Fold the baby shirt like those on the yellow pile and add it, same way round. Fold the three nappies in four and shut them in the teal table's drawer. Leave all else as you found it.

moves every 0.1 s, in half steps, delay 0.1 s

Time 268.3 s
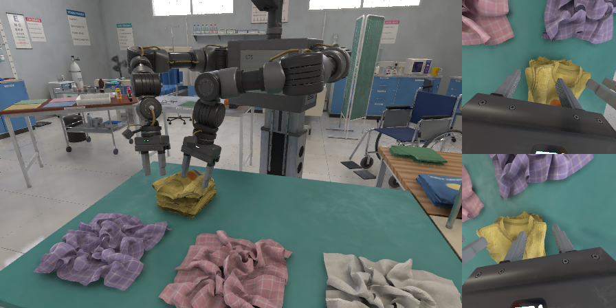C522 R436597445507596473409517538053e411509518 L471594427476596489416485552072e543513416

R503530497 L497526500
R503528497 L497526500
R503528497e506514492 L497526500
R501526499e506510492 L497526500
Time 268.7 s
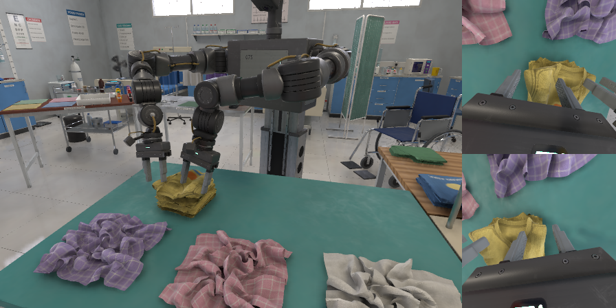C522 R437603444507596473409517538053e412513517 L470599427476596489416485552072e543517417

R501522499 L497524500
R501522499 L499520499
R501518499 L499514499
R501512499 L500510500
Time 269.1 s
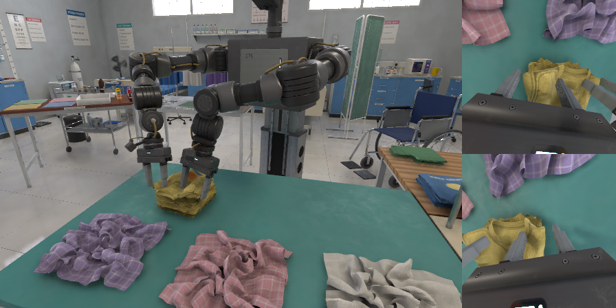C522 R437607444507596473409517538053e413515516 L469603427476596489416485552072e542519418

L499506501
R501502501
hold
hold
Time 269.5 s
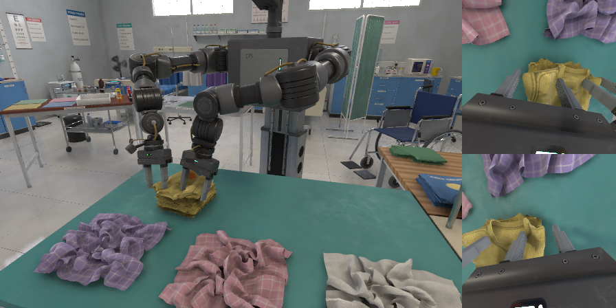C522 R437608444507596473409517537053e414516515 L469605427476596489416485552072e542520418

hold
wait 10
R500500500500500500460 L500500500500500500460
R500500500500500500460 L500500500500500500460
R500500500500500500460 L500500500500500500460
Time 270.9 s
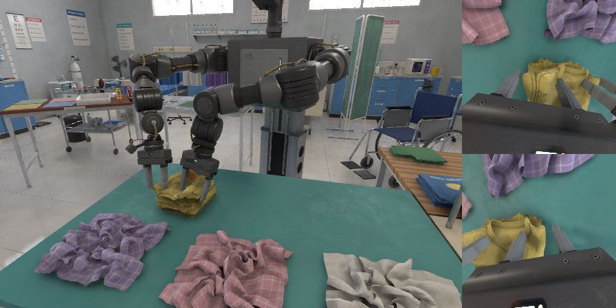C522 R437608444507596473409517538053e413516516 L469605427476596489416485552072e542520418

L501500501500500500490
R500500500500500500463 L501500501500500500490
L500500500500500500490
L500500500500500500490
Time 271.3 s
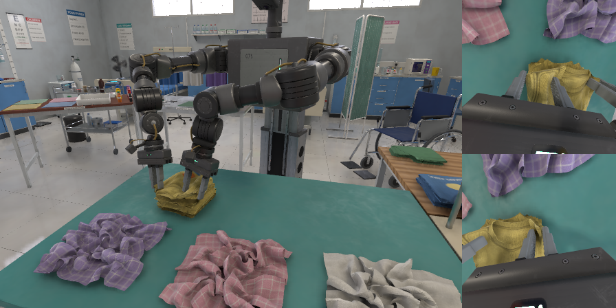C522 R437608444507596473409517537010e413516516 L469605427476596489416485552051e542520418

L500500500500500500490
L500498500500500500490
L501498499500500500490
L500498500500500500490
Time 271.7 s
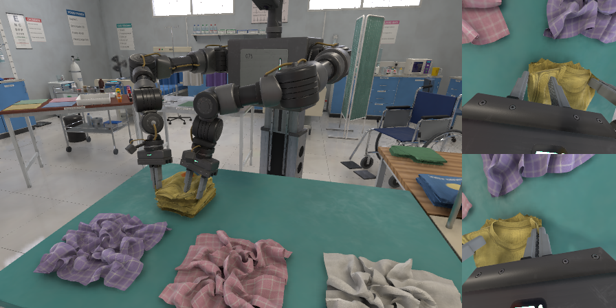C522 R437608444507596473409517538003e413516516 L469605427476596489416485552041e542520418

hold
L500500500
L500500500500500500490
L500500500500500500490
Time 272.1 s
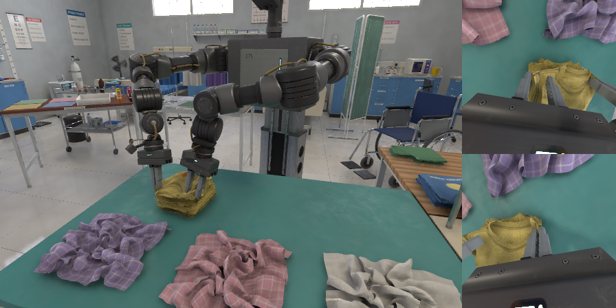C522 R437608444507596473409517538003e413516516 L469604427476596489416485552031e542520418

L500500500500500500490
L500500500500500500490
L501500501500500500492
L501500501500500500495
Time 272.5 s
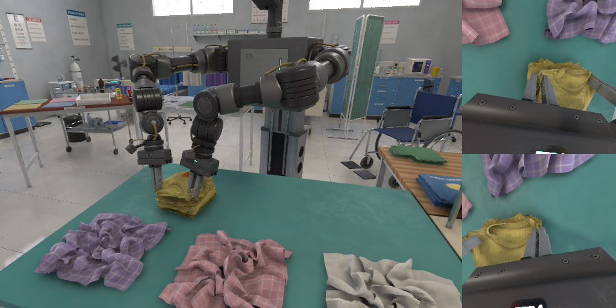C522 R437608444507596473409517537003e413516516 L469605427476596489416485552011e542520418

hold
L501500499
hold
hold
L500500500500500500490
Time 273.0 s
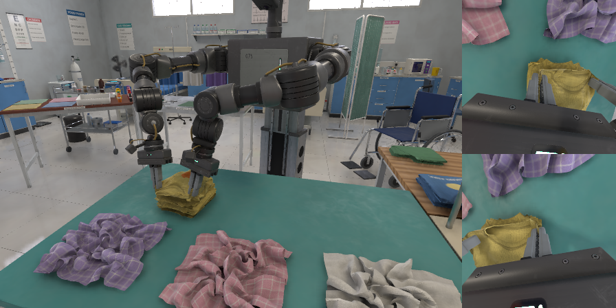C522 R437608444507596473409517538003e413516516 L469605427476596489416485552006e542520418

hold
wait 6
R500492500 L501494501500502500500
R501484501501498499500 L501488501500504500500
R504474502501494499500 L503480503500508500500
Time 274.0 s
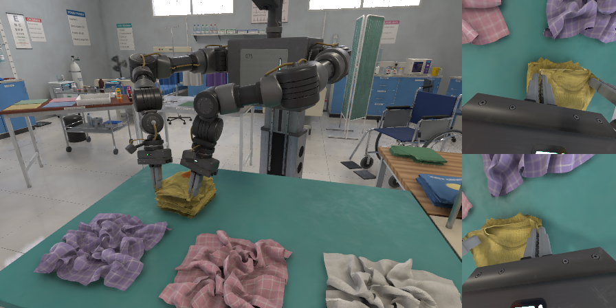C522 R437608444507596473409517538003e413516516 L469604427475596489416484553005e542520418

R505468503503490500500 L504476504501510499500
R505464503503490500500 L505470506501512499500
R507460505503488500500 L505468506501512499500
R507458505501488499500 L505466509501514499500
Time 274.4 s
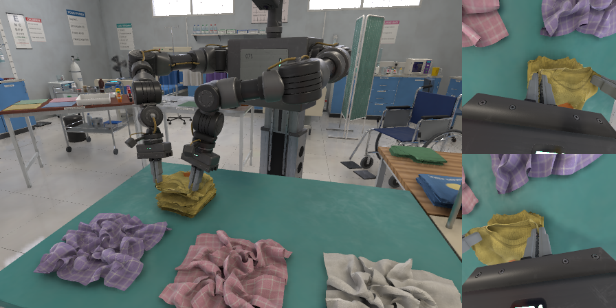C522 R438602444509596475407517533003e413513516 L470599428475596492420484558005e543518417

R508458506501486499500 L504466510501516499500
R507458505501484499500 L505466512499518499500
R508460506503484500500 L508466512499518499500
R507462507503484500500e501464501 L508470512499518499500
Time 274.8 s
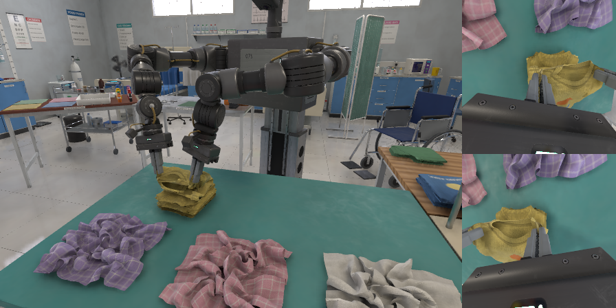C522 R439594445511597476405517524003e413508516 L471593430475597494426485566005e544514416

R510466508503484500500e501474501 L508472512501516499500e504474496
R509470510501484501500e501474501 L508474515499516499500
R509474513501484501500e500478503 L509474516499518499500
R512474519500482503500e497472508 L512476522497522497500
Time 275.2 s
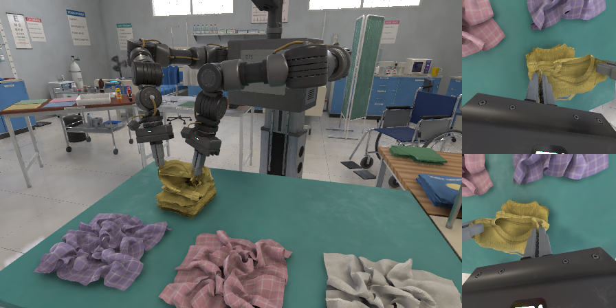C522 R441588447513597479402516515003e413503517 L472588432475597496433486573005e545509415

R514476525500478503500 L514476525499522499500
R517476528500476503500 L515476529497524497500
R515476529500476503500 L515476529497524497500
R517478531500476503500 L517478531496526498500
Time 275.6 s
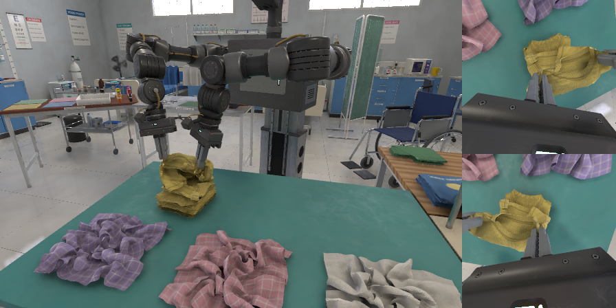C522 R444583451514597481401515501003e412498519 L475584437476597498444488582005e546505415

R517478533498476504500 L515478532497524500500
R518480532498476504500 L518480532497524500500e503468503
R517482531500478503500 L517480531497522497500e501458504
R514484528500480503500 L517484528497520497500e495466507
